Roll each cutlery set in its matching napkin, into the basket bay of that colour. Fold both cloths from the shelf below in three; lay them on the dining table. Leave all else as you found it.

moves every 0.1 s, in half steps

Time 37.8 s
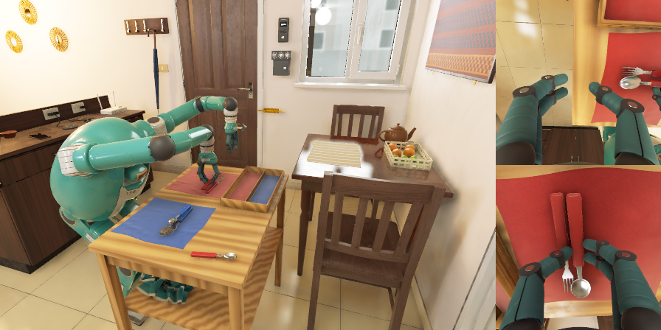C523 R452638540500600499405500532016t500482646i512516647m488516646e424573471 L477618592500600500469500405031t500525645i512477647m488476647e429568649

Rt500497500i500504500m500504500
Rt500494500i500507500m500507500
Rt500494500
Rm500504500
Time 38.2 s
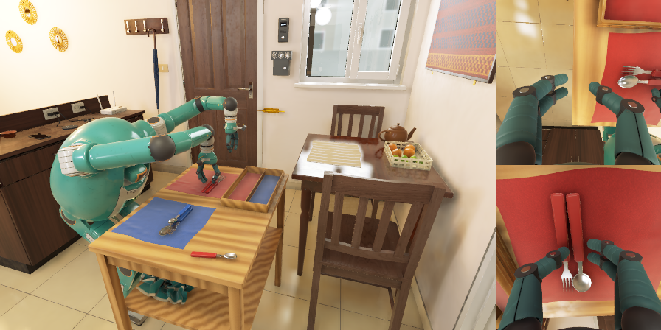C523 R452638540500600499405500532028t500477646i512522647m488522646e424573471 L477618592500600500469500405031t500525645i512477647m488476647e429568649

hold
hold
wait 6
R500490498502502500500
R502478496502504500500
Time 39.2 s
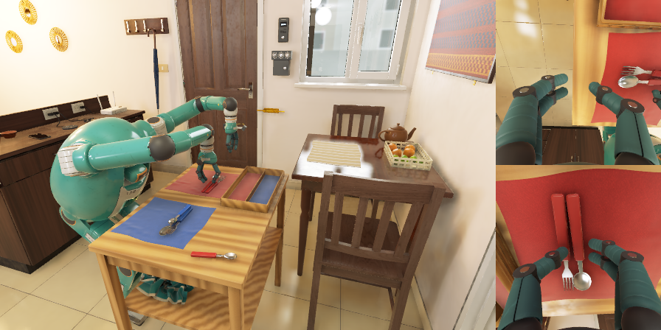C523 R452637540500600500405500532030t500476646i512523647m488523646e424573470 L477618592500600500469500405031t500525645i512477647m488476647e429568649

R503466484500510500500
R503458468500516500500
R503462440500524500500e486470447
R503476415500530500500
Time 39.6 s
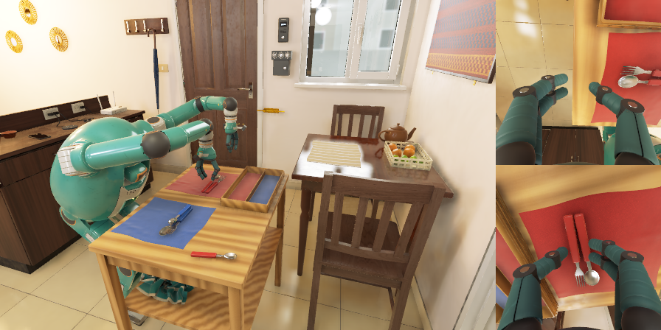C523 R453628530500600500411500546030t500476646i512523647m488523646e422568463 L477618592500600500469500405031t500525645i512477647m488476647e429568649

R507486405500530500500
R506490403500530500500
R506492403500530500500
R508494403498528502500e466492430
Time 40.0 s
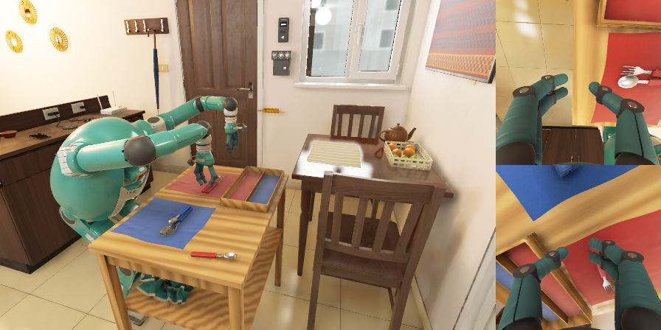C523 R454626508501600501424500565030t500476646i512523647m488523646e417567445 L477618592500600500469500405031t500525645i512477647m488476647e429568649

R508496403498528502500e465490437 Le498494500
R508496403500530500500e463498437
R508498403500530500500e461498441
R508502403498530500500
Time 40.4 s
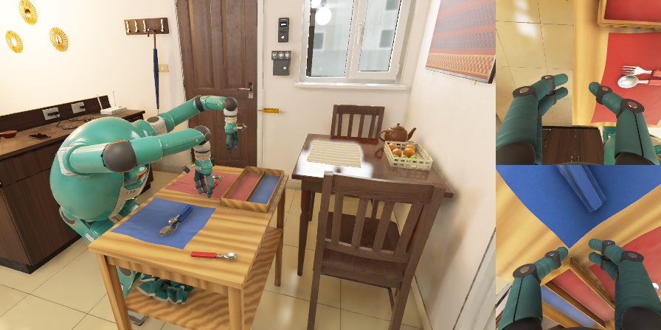C523 R456625487500600501441500581030t500476646i512523647m488523646e408566431 L477618592500600500469500405031t500525645i512477647m488476647e429567649

R511502405498530500500
R512504403500530500500
R512504403500530500500
R511504405498530500500
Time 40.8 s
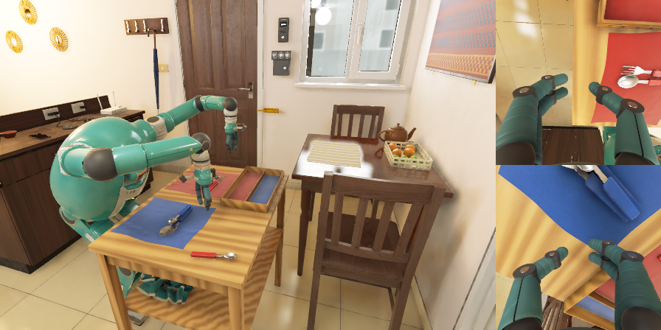C523 R459626465500600501461500592030t500476646i512523647m488523646e400567420 L477618592500600500469500405031t500525645i512477647m488476647e429567649

R513506405498530500500e470500472
R515508405500530500500e472500476
R515510405500530500500e476508478
R513514405500530500500e480508481
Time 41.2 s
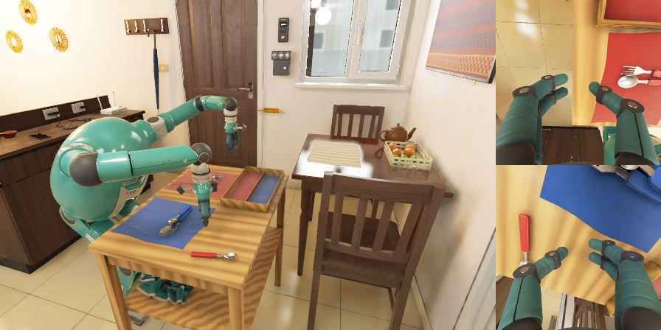C523 R462628444500600501484499599030t500476646i512523647m488523646e394568415 L477618592500600500469500405031t500525645i512477647m488476647e429567649

R515514405498530500500
R515516407498528500500
R514516417498524500500
R510516427500522500500
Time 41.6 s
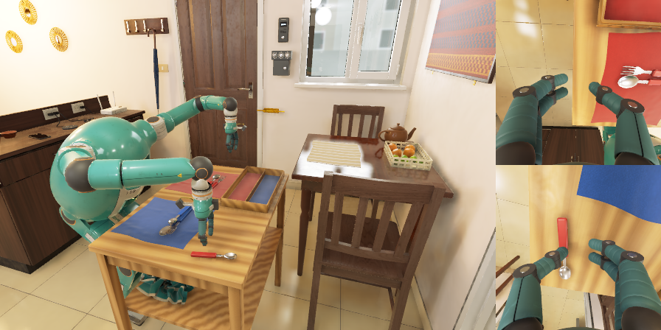C523 R466632424500600500504500600030t500476646i512523647m488523646e392571412 L477618592500600500469500405031t500525645i512477647m488476647e429567649

R508510449500516498500
R506506469498508498500
R503502488498504500500
hold
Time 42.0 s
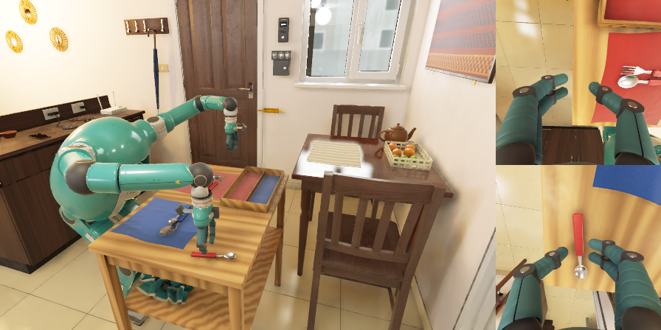C523 R467633418500600500510500599030t500476646i512523647m488523646e392573412 L477618592500600500469500405031t500525645i512477647m488476647e429567649

R500500500
R500500500
hold
R500502500
R500506500
R502512500
R502516502
